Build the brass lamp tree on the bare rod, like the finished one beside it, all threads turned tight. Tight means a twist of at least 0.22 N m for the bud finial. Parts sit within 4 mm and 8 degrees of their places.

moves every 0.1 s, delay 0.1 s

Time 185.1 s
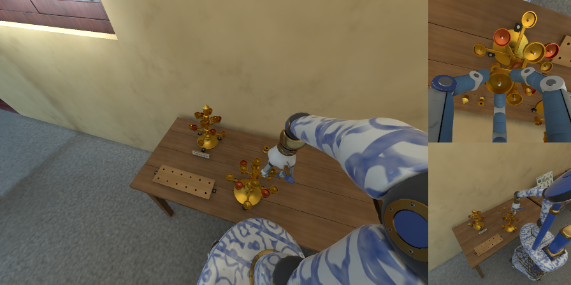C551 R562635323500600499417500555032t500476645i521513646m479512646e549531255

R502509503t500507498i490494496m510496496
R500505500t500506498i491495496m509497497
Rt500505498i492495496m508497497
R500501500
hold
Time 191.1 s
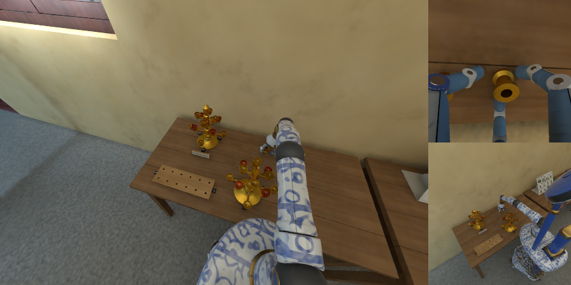C551 R592700397492599508427489567050t500467646i529516646m471517647e567607323

R500501500
Ri491495500m509495500
Ri493496501m507496501
Rt500499501i486492495m514492495
Ri486492494m514491494
Ri486492493m514492493
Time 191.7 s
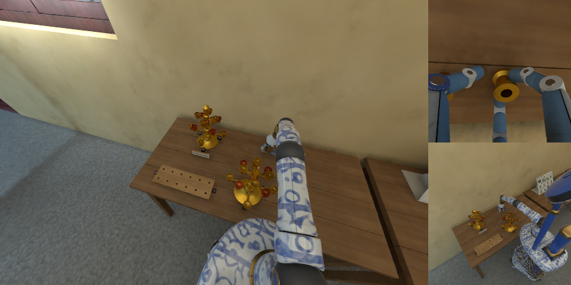C551 R592700397492599508427489567034t500466647i518510645m482510645e567607323

Ri486493493m514493493
Ri485496492m515495492
Rm514497493
Ri486499493
hold
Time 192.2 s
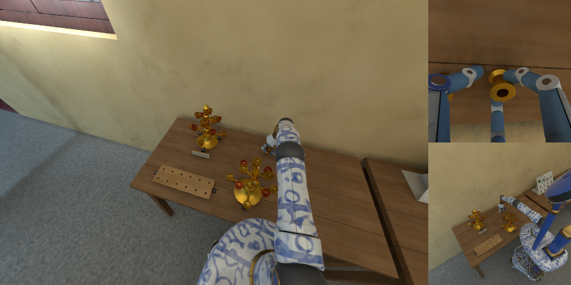C551 R592700397492599508427489567030t500466647i516505643m483505643e567607323

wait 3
R500500500
hold
hold
R500495500
R500489499
R498480497
R496471493500498500500
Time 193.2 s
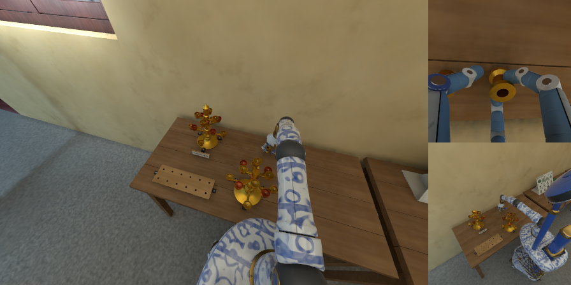C551 R592698397492599508427489567030t500466647i516505643m483505643e566605323

R491461486500494500500
R487456478499491500500
R484456472499487499500
R481456468499483499500e481446479
R480458466499480499500
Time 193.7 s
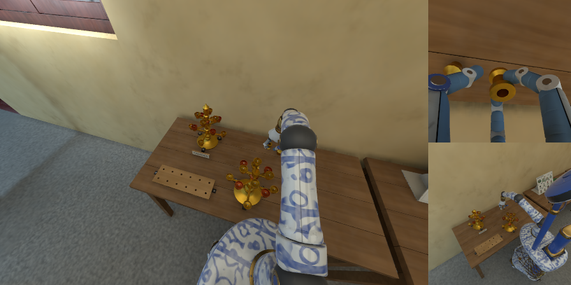C551 R587677388491599507419489557030t500466647i516505643m483505643e560580317

R480461467498478499500
R481464467498476499500
R481464466498476500500
R479465466499476500500
R479466466499475500500
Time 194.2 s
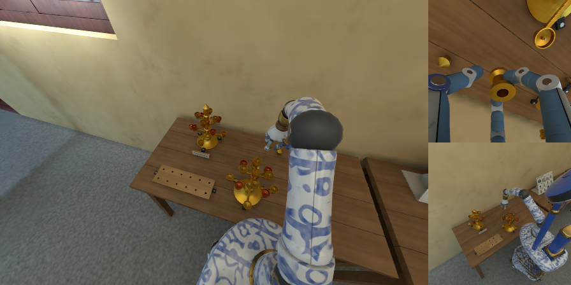C551 R576656370491600503402491520030t500466647i516505643m483505643e553556302

R479466465498476501500
R479466464498477501500
R478467463499478501500
R477467462499480501500
R478468462499483501500
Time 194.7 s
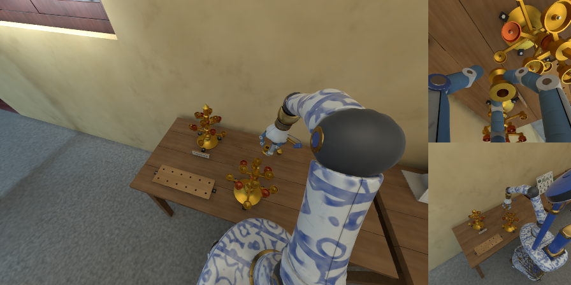C551 R564637351490599498403490477030t500466647i516505643m483505643e550540281

R479471463499487501500
R481477467499491501500
R485485474499495501500
R489495481498497500500
R492503487
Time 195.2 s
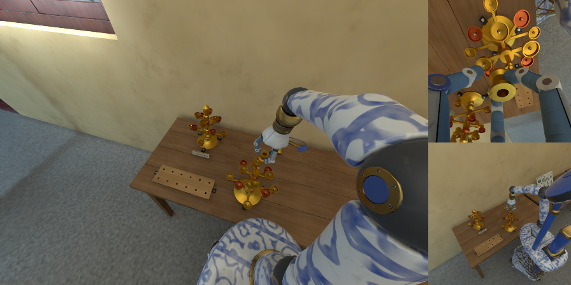C550 R553623333489599496410489457030t500466647i516505643m483505643e549532260

R496507494
R499508499
hold
R500502500
hold
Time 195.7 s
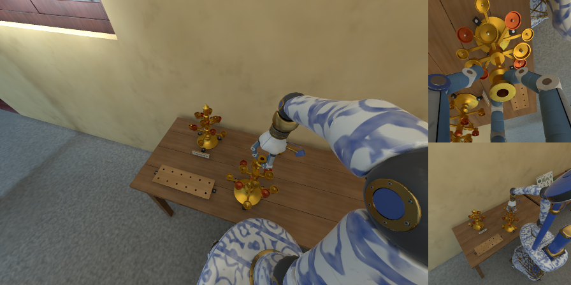C551 R551626330490599494411488456030t500466647i516505643m483505643e549532259

hold
R500505499501500502500
R500510498501500503500
R500511499501500502500
R500510500
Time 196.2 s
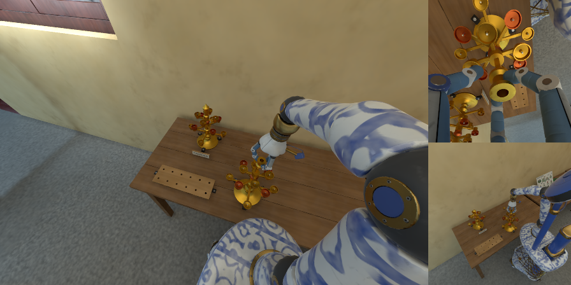C550 R550628329487599495411486456030t500466647i516505643m483505643e549532259

R500511500
R500513500
R500515500
R500517500
R500517500
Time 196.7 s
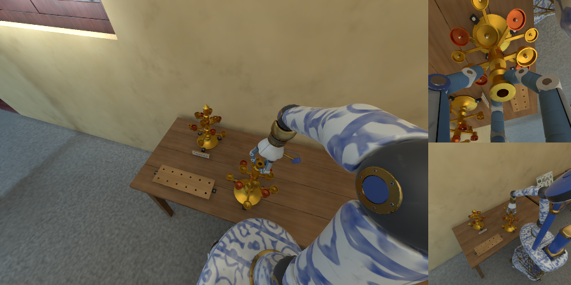C551 R550635329487599496411486456030t500466647i516505643m483505643e549532262

R500515500
R500513499
R500510500
R500506500
R500504500
